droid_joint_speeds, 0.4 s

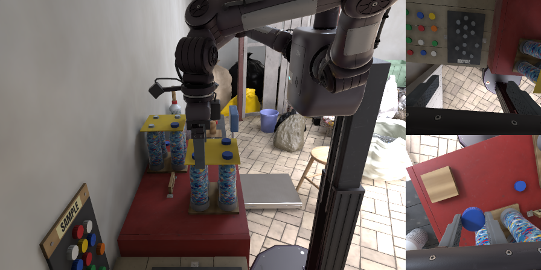R joints 115 41 -129 97 -68 21 -25, 487 -241 1128, -10 2 -99, 21 98 0, 36. L joints -17 135 11 97 -71 41 116, 456 427 1309, 0 0 -100, 0 -100 0, 110. Torso joints 930. Base. Camera 423 964 1602, 5 -90 -43, -100 -3 -4

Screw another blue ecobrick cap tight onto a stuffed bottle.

[0.26, -0.61, -0.33, -0.52, 0.05, 0.45, -2.17, 0.80, 0.01, 0.00, 0.00, 0.00, 0.00, 0.00, 0.00, 0.00, -0.001, 0.000, 0.000, 0.000]
